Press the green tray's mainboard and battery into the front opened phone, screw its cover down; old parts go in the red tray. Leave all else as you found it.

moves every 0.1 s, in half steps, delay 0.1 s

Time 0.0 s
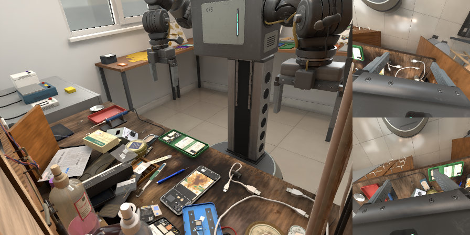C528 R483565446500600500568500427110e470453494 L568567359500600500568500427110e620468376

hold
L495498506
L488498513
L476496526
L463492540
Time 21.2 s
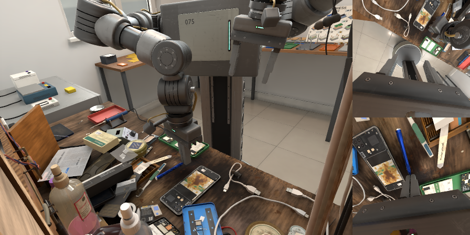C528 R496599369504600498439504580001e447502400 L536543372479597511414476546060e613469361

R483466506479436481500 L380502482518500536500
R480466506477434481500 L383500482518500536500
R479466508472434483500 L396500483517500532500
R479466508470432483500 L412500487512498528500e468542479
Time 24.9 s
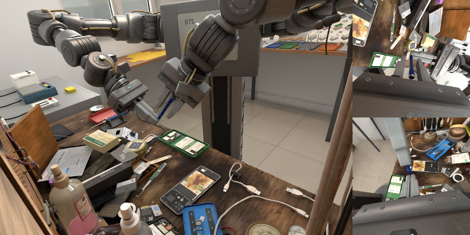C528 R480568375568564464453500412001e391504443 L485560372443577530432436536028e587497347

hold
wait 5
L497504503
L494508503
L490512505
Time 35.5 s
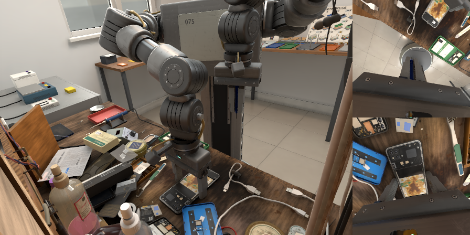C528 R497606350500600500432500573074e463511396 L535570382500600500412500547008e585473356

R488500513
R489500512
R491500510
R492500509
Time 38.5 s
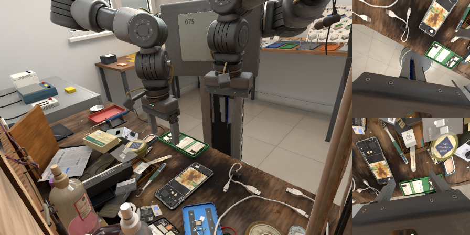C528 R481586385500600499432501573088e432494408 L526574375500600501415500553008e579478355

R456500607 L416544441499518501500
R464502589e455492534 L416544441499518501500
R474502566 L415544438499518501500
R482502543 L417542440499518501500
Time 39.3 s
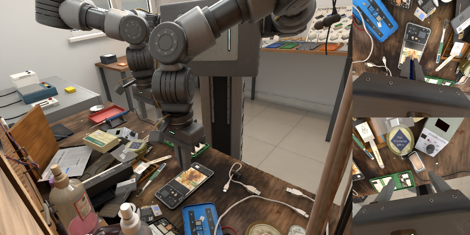C528 R471586409500600500432500573088e416492418 L494591353500600501430500571008e551494357

L485506489
hold
L500500500
hold
hold
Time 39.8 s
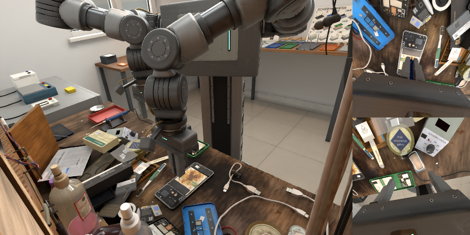C528 R471586409500600500432500573088e416492418 L491593351500600500432500573008e547496359

hold
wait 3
L498504496499542501500
L497506492497582500500e485482513
L495508490499602499500e482482516
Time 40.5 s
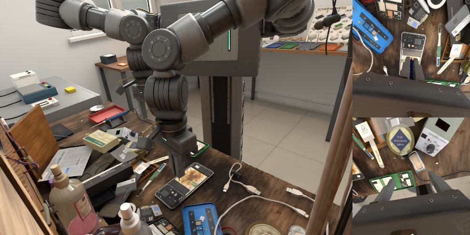C528 R471586409500600500432500573088e416492418 L491593350499600500446500584008e547496359

L494506489500604500500e486496509
L494508489500604500500e499510499
R500500500 L495508487500604500500e500512497
L495510487500604500500e496514499
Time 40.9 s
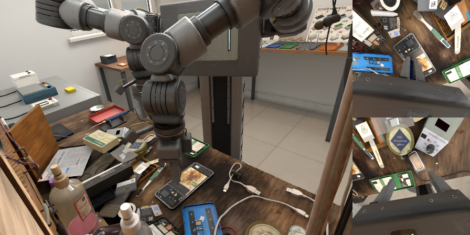C528 R471586409500600500432500573088e416492418 L490595348500600500517500599008e544494361

L494508489500606500500e494512500
L495508490500604500500e496514499
L495508490500596500500e494504503
L498506493500564500500e494502503
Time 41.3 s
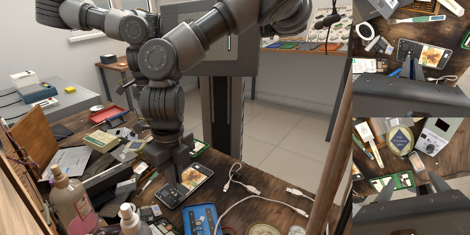C528 R471586409500600500432500573088e416492418 L489597345500600500584500555008e543497361

L500500497500526500500
hold
hold
hold
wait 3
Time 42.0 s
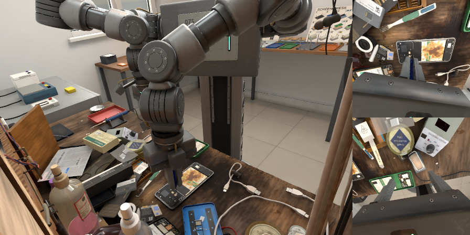C528 R471586409500600500432500573088e416492418 L489597345500600500589500545008e543497361

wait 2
L499498501500504500500
L499498501500506500500
L500502503
L501508501
L500510500
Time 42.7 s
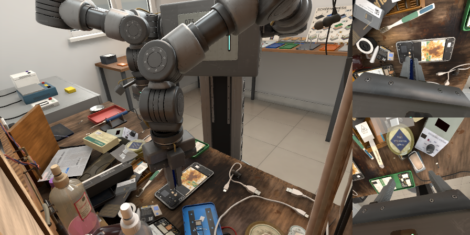C528 R471586409500600500432500573088e416492418 L489597345500600500591500543008e542497361

L500508500
L500504500
hold
hold
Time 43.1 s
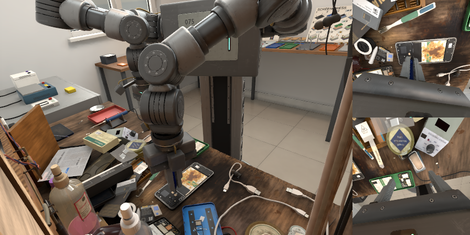C528 R471586409500600500432500573088e416492418 L489598345500600500590500543008e542498361

L500504500500492500500
L500504500500484500500
L501504499500478500500
L501506499500472500500
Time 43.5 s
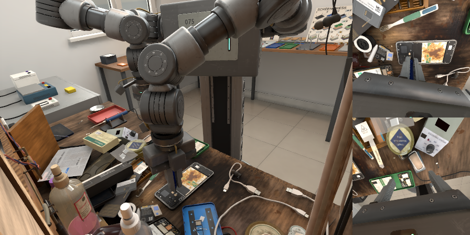C528 R471586409500600500432500573088e416492418 L489598345500600500586500551008e542499361

L500506500500442500500
L500506500500410500500
L500506500500392500500
L501506499500388500500
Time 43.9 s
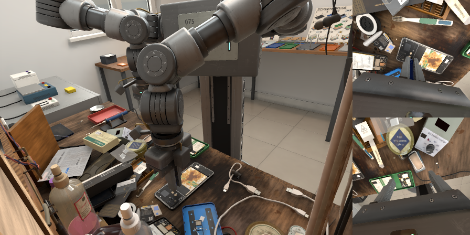C528 R471586409500600500432500573088e416492418 L489598345500600500547500588008e544503359

L501506499500388500500
L501506499500388500500
L500506500500388500500
L500506500500388500500e504516496
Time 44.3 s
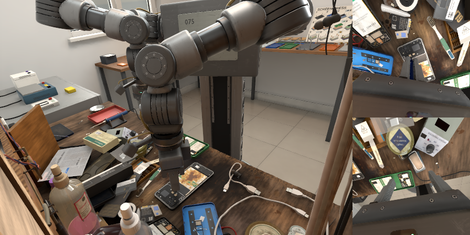C528 R471586409500600500432500573088e416492418 L489598345500600500480500598008e545507358

L500506500500388500500e501506499
L500506500500388500500e500502500
L501506499500386500500e500502500
L501506499500396500500
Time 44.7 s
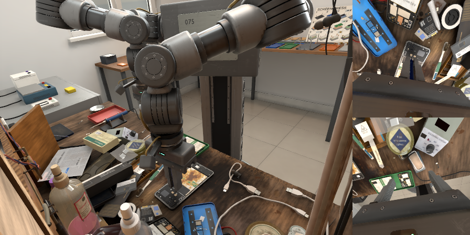C528 R471586409500600500432500573088e416492418 L489598345500600500416500554008e545509357

L501506499500432500500e501504499
hold
hold
hold
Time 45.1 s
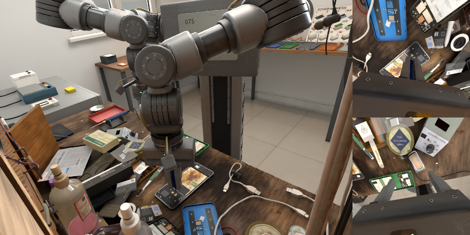C528 R471586409500600500432500573088e416492418 L489598345500600500402500517008e545509357

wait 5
L501506499500452500500e500502500
L501506499500406500500e494500503
L501506499500382500500e496506502
L501506501501382499500e496506502
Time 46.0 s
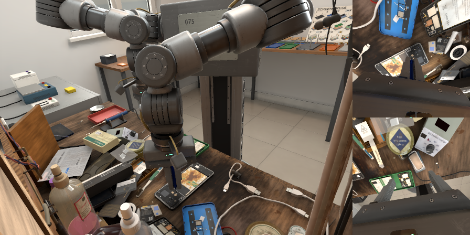C528 R471586409500600500432500573088e416492418 L489598345500600500401500486008e545508357

L501506501501380499500e500502500
L501506501500380500500e500502500
L501506501500380500500e501506499
L501506501501380499500e500500500
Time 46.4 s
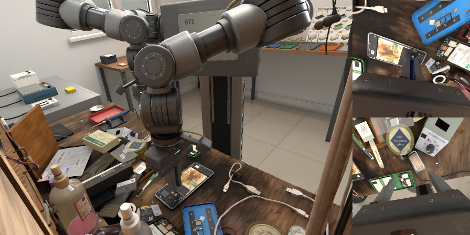C528 R471586409500600500432500573088e416492418 L489598345500600500444500417008e545508358

L501506501503380500500e501504499
L501506501501380499500e501506499
L501506501501378499500e500502500
L501506501501388499500
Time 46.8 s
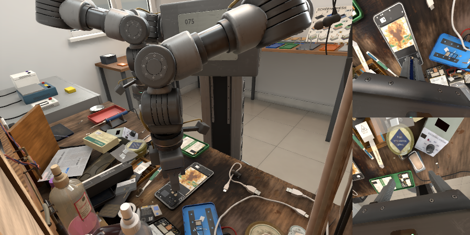C528 R471586409500600500432500573088e416492418 L489598345500600500535500406008e545508358

L501506501500428500500
L501506501501470501500
hold
hold
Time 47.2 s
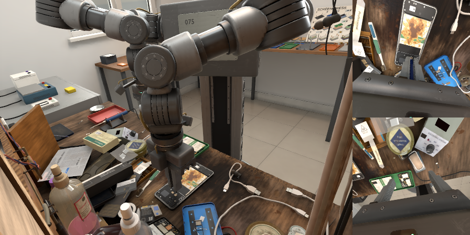C528 R471586409500600500432500573088e416492418 L489598345500600500571500429008e546510357

hold
hold
hold
hold
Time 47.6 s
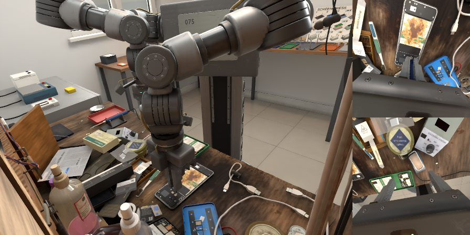C528 R471586409500600500432500573088e416492418 L489598345499600500571501429008e546510357

hold
L500500500
L500496500501508499500
L500496500500546500500e496482504
L500498500500588500500
L501498501500612500500
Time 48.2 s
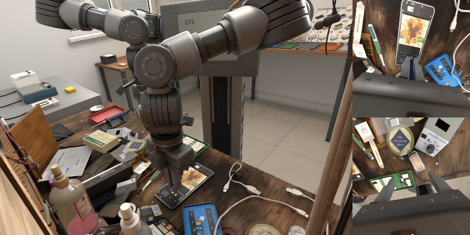C528 R471586409500600500432500573088e416492418 L489598345500600501561501421008e545509357

L501498501500618500500e489466512
L500500500500618500500
L500500500500618500500
L500500500499618501500
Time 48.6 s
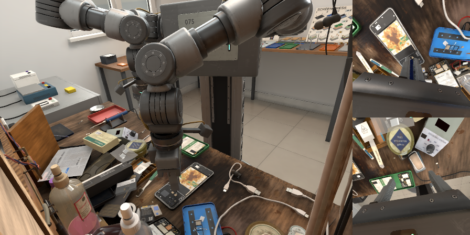C528 R471586409500600500432500573088e416492418 L489598345501600501485501401008e543502360

L500500500499620501500e495486506
L500498500500618500500e497494503
L500500500500618500500e500500500
L500500500500618500500e500500500
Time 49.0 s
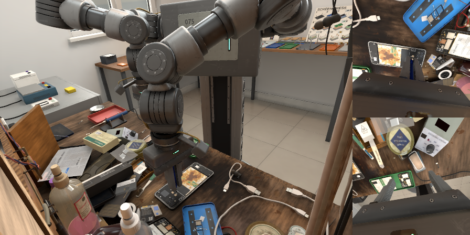C528 R471586409500600500432500573088e416492418 L489598345500600500416500446008e542499361

L500500500500618500500e500500500
L500498500500618500500e500498500
L500500500500618500500e501502499
L500500500500620500500e504500498
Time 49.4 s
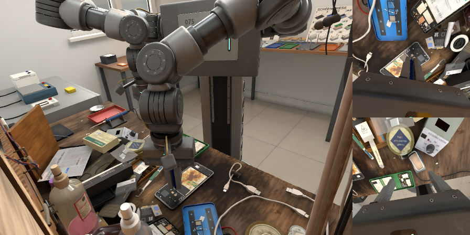C528 R471586409500600500432500573088e416492418 L489598345500600500404500526008e542499361

L500500500500620500500e503496500
L500498500500618500500e503496500
L500500500500618500500e504498498
L501500501500620500500e503504497
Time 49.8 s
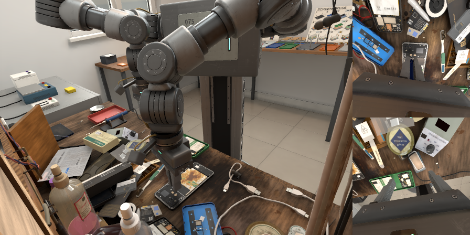C528 R471586409500600500432500573088e416492418 L489598345500600499456501590008e542498361

L500500500500618500500e501502499
L500500500500618500500e500500500
L500500500500616500500e500498500
L499500501500618500500e500500500
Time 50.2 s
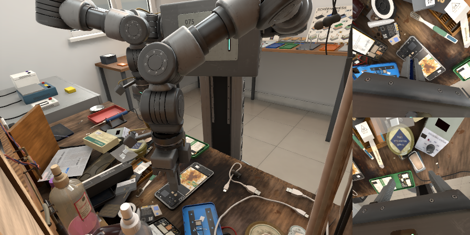C528 R471586409500600500432500573088e416492418 L489598345500600500538501592008e543499361

L500500500500612500500
L500502500500572500500e497496503
L501504501500528500500
hold
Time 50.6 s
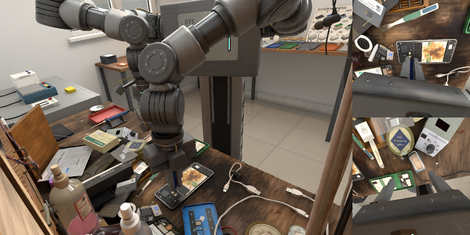C528 R471586409500600500432500573088e416492418 L489598345499600500590501544008e542498361

hold
L500504500501492499500
L500504500501484499500
L500504500500478500500
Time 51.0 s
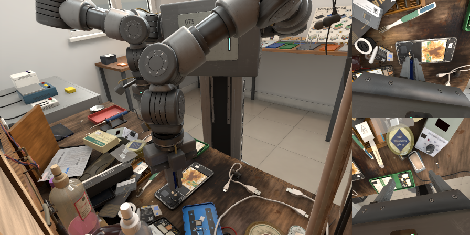C528 R471586409500600500432500573088e416492418 L489598345499600500590500544008e542498361

L500504500500470500500
L500504500500440500500
L500504500500408500500
L500504500500390500500
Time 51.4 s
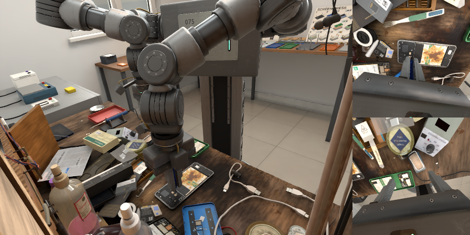C528 R471586409500600500432500573088e416492418 L489598345500600500576500565008e543500360

L500504500500388500500
L501504499500388500500
L501504499500386500500
L500504500500386500500
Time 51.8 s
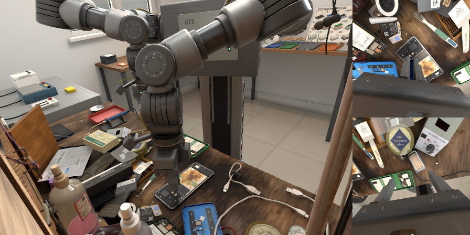C528 R471586409500600500432500573088e416492418 L489598345500600500499500600008e545507358

L500504500500388500500e504516496
L500504500500388500500e500500500
L500504500500388500500e500500500
L500504500500388500500e500502500
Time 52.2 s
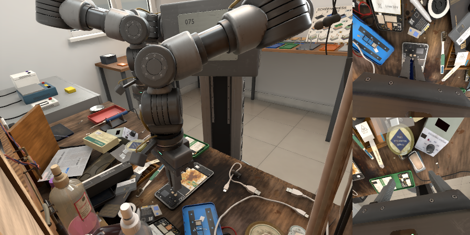C528 R471586409500600500432500573088e416492418 L489598345500600500429500570008e545509357

L501504499500394500500e500502500
L501504499500432500500
hold
L500504500500494500500
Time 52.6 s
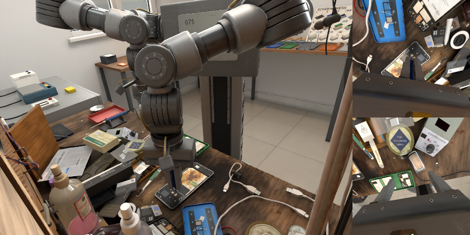C528 R471586409500600500432500573088e416492418 L489598345500600500402500520008e545509357

hold
hold
L500504500500452500500e494498503
L500504500500406500500e494498503
